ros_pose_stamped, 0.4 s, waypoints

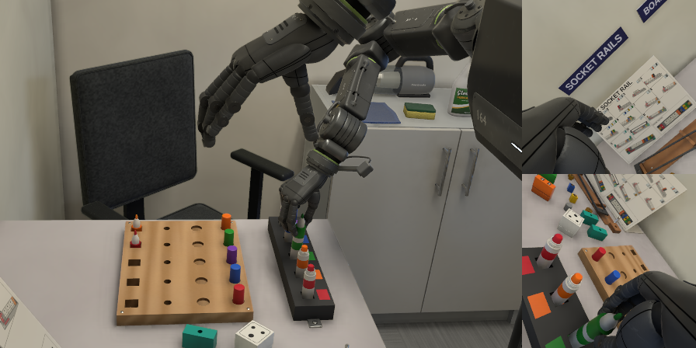R 363 -208 97, -2 0 -100, 89 46 -2, 12, tips 10 28 104, 20 55 105, 5 51 105, -8 35 48, -18 35 44. L 528 265 487, 0 0 -100, -100 0 0, 81, tips 13 10 103, 18 -89 104, 3 -90 105, -11 -90 102, -24 -88 86. Base. Camera 621 836 720, -15 -89 -43, -99 13 7
right_pose: {position: {x: 0.3628, y: -0.2076, z: 0.0965}, orientation: {x: -0.521, y: -0.853, z: 0.008, w: 0.008}}
right_gripper: {position: 0.0123}
right_thumb: {thumb_x: 0.0103, thumb_y: 0.0279, thumb_z: 0.1037}
right_index: {index_x: 0.0197, index_y: 0.0549, index_z: 0.1053}
right_middle: {middle_x: 0.0051, middle_y: 0.0507, middle_z: 0.1049}
right_ring: {ring_x: -0.0083, ring_y: 0.0355, ring_z: 0.0482}
right_little: {little_x: -0.0183, little_y: 0.0346, little_z: 0.0438}
left_pose: {position: {x: 0.5284, y: 0.2650, z: 0.4865}, orientation: {x: 0.707, y: -0.707, z: -0.001, w: 0.001}}
left_gripper: {position: 0.0806}
left_thumb: {thumb_x: 0.0126, thumb_y: 0.0103, thumb_z: 0.1033}
left_index: {index_x: 0.0178, index_y: -0.0890, index_z: 0.1043}
left_middle: {middle_x: 0.0034, middle_y: -0.0895, middle_z: 0.1052}
left_ring: {ring_x: -0.0106, ring_y: -0.0901, ring_z: 0.1021}
left_little: {little_x: -0.0237, little_y: -0.0879, little_z: 0.0857}
base: {forward: 0.0000, left: 0.0000, turn_left: 0.000}

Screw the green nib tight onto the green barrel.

right_pose: {position: {x: 0.3650, y: -0.2063, z: 0.0986}, orientation: {x: -0.719, y: -0.695, z: -0.001, w: 0.001}}
right_gripper: {position: 0.0136}
right_thumb: {thumb_x: 0.0100, thumb_y: 0.0268, thumb_z: 0.1038}
right_index: {index_x: 0.0193, index_y: 0.0553, index_z: 0.1051}
right_middle: {middle_x: 0.0050, middle_y: 0.0524, middle_z: 0.1051}
right_ring: {ring_x: -0.0084, ring_y: 0.0357, ring_z: 0.0480}
right_little: {little_x: -0.0179, little_y: 0.0342, little_z: 0.0440}
left_pose: {position: {x: 0.5287, y: 0.2655, z: 0.4864}, orientation: {x: 0.707, y: -0.707, z: 0.000, w: 0.000}}
base: {forward: -0.0002, left: -0.0002, turn_left: 0.000}
